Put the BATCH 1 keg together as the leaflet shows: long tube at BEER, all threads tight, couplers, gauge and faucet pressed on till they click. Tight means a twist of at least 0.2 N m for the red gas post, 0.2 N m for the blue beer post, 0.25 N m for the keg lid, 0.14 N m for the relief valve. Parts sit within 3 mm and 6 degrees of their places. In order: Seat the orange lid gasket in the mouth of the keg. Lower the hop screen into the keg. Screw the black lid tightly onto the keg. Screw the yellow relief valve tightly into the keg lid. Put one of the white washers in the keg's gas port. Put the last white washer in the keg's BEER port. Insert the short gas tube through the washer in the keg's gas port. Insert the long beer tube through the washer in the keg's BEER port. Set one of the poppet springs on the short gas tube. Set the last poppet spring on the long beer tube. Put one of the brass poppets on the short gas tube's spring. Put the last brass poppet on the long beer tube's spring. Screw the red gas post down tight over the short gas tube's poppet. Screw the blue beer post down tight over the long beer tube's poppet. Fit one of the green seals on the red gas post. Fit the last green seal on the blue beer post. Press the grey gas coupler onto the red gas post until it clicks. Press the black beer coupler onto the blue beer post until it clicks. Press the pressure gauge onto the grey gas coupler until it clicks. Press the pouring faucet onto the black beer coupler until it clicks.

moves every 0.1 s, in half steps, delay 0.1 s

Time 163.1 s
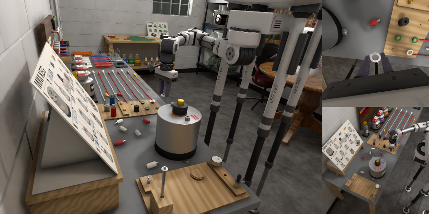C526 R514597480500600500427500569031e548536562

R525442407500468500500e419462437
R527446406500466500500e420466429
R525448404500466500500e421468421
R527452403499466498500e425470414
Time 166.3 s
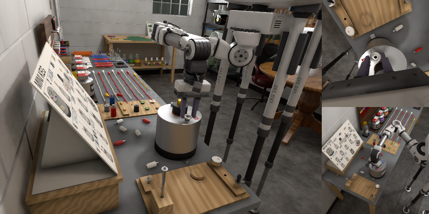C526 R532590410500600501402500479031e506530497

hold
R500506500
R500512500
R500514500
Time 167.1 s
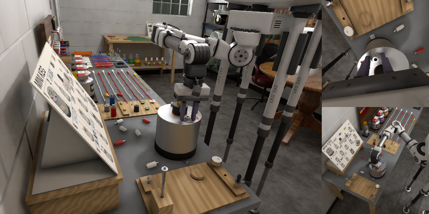C526 R532593410500600501402500479031e506532497

R500500500500500500510
hold
hold
hold
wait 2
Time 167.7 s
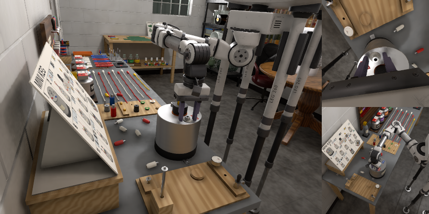C526 R532593410500600501402500479041e506532497

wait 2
R500484500e501488504
R498466501e504476505
R497446508498504501500e508468512
R495436515500508500500e508468522
R492438531500520500500
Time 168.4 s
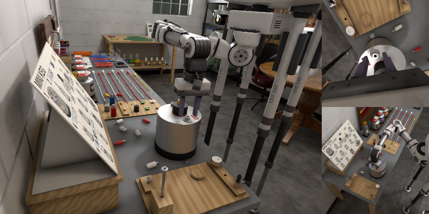C526 R531586411500600500402500480041e506528498

R488450542500532500500
R485466556500538500500
R481476561502536499500e523480570
R487488543502522499500e525464550
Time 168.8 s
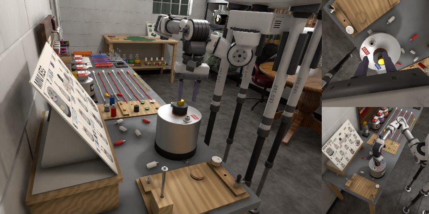C526 R529575421499600500400499502041e511522511

R496496517500508500500e525444523
Re524436506
R500502500e527434501
Re528436499
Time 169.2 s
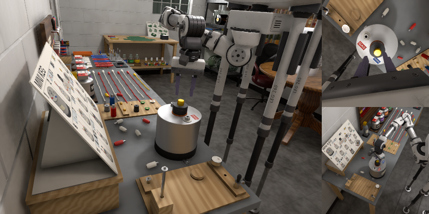C526 R528574424500600500400500509041e514513514

R496500520500508500505
R485500553500524500500e511530559
R475504585499534498500e515566590
R470510600499538498500e535554605
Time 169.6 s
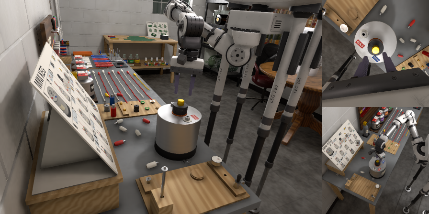C526 R526574431499600500402499519043e520512524

R471516604500538500500e556526602
R473524603503536500500e564518598
R470530603502534499500e570520593
R470534603500534500500
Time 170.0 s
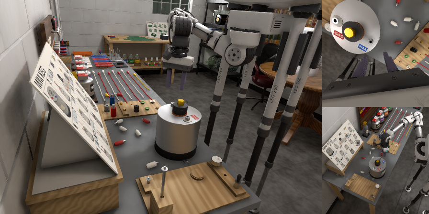C526 R520578453500600500410500544046e532517545

R471536601500534500500
R473538600501532502500
R470542600501530502500e577522558
R469544598500532500500e574520549
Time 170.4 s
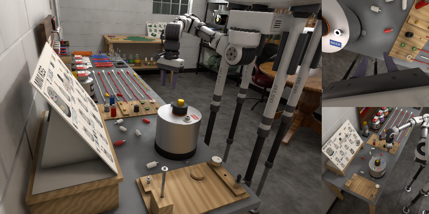C526 R515585471500600499421500562046e544522557

R470546597500532500500e571520542
R472550596502532499500
R473552594500532500500
R472554593500534500500
